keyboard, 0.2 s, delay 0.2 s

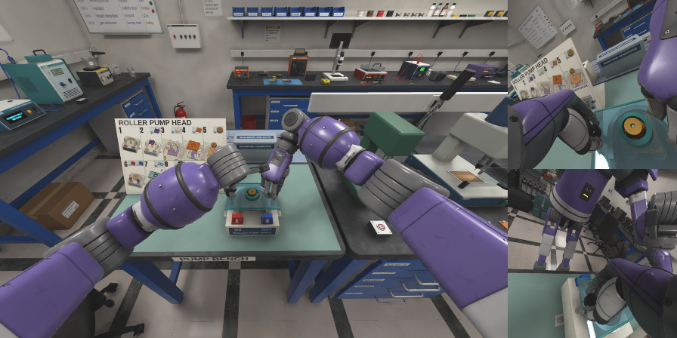R 68 418 362, -1 100 -1, -63 -2 -78, 20, tips 16 27 124, 24 62 126, 7 63 126, -10 40 66. L -78 416 363, 1 100 1, 41 1 -91, 20, tips 15 -27 125, 24 -62 126, 6 -63 126, -10 -40 66. Base. Head 0 41. Camera 545, 0 66 75, 100 0 0

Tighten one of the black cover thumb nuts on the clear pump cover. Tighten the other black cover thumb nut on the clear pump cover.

R> e2 x17 thumb 1 7 -2 index -1 -2 -1 middle 0 -4 -1 ring 0 0 -3 L> e2 x17 thumb 0 -4 -2 index 0 2 -1 middle 0 2 -1 ring 0 1 -1
